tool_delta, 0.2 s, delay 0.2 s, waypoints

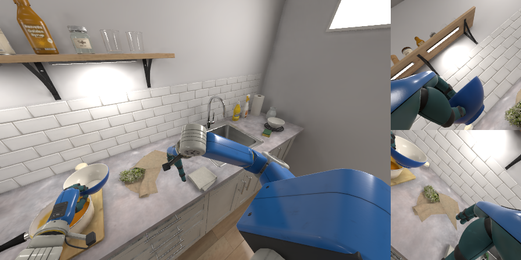R -75 402 363, 0 100 0, -55 0 84, 96, tips 15 -12 123, 21 106 124, 4 106 125. L -409 456 286, -27 68 68, 24 73 -63, 0, tips 16 -39 123, 20 -54 124, 6 -54 124. Base. Head -33 31. Camera 686, 0 52 85, 100 0 0

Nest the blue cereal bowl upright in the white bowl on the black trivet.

R500500500500500500500 L499500499500501501500t505466481i499521489m499512493 B470400505 E501500
